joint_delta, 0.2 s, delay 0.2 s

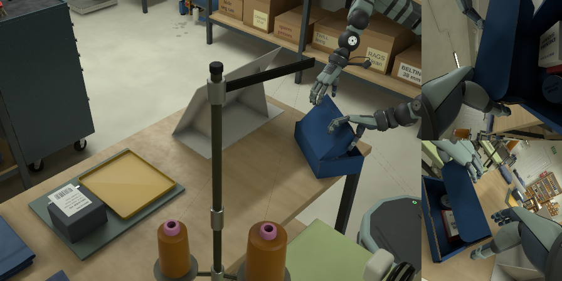R joints 122 37 66 107 48 4 -45, 540 -97 990, 4 4 -100, 88 47 6, 80, tips 13 -6 104, 17 86 105, 3 88 105, -10 86 103. L joints 128 22 31 120 2 50 -67, 568 84 957, 63 10 -77, -64 63 -44, 66, tips 12 1 105, 17 -77 107, 3 -78 105, -11 -77 102. Torso joints 694. Base. Camera 1202 1065 1808, -17 -77 -61, -97 23 -1

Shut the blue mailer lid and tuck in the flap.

R524389511445604448645499t500500500i500499501m500498500r500501500 L499498501499502503500492t500494500i500504500m500503500r500502500 B500500500
